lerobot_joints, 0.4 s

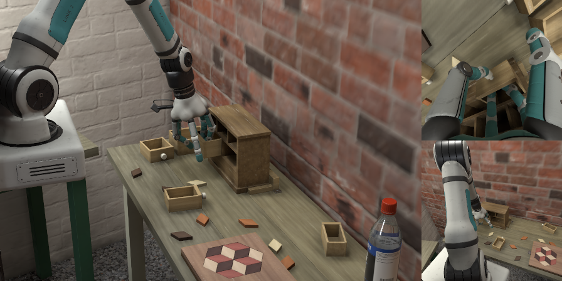R joints -30 32 116 -18 21 43, 522 241 826, 23 1 -97, 97 6 23, 25, tips 0 -22 146, 89 -29 145, 12 16 145, -12 16 145, -89 -29 145. Torso joints 647. Base. Camera 19 -1410 1579, 29 87 -40, 95 -31 0
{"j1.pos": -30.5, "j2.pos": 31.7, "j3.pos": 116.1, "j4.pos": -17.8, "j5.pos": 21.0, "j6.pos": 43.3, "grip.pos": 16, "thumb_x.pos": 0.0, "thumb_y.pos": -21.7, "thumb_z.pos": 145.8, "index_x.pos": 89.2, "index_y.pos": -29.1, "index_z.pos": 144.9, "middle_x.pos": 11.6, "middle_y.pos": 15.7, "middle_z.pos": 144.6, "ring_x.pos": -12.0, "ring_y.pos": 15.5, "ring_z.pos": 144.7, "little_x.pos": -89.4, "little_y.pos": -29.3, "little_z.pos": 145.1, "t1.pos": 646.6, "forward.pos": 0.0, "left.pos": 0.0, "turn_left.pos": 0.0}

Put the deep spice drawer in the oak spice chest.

{"j1.pos": -30.5, "j2.pos": 31.7, "j3.pos": 116.2, "j4.pos": -18.2, "j5.pos": 20.8, "j6.pos": 43.6, "grip.pos": 17, "thumb_x.pos": 0.0, "thumb_y.pos": -22.8, "thumb_z.pos": 145.8, "index_x.pos": 89.7, "index_y.pos": -29.3, "index_z.pos": 144.9, "middle_x.pos": 11.7, "middle_y.pos": 16.7, "middle_z.pos": 144.6, "ring_x.pos": -13.0, "ring_y.pos": 15.6, "ring_z.pos": 144.8, "little_x.pos": -89.3, "little_y.pos": -29.3, "little_z.pos": 145.2, "t1.pos": 646.7, "forward.pos": -0.1, "left.pos": -0.1, "turn_left.pos": 0.0}
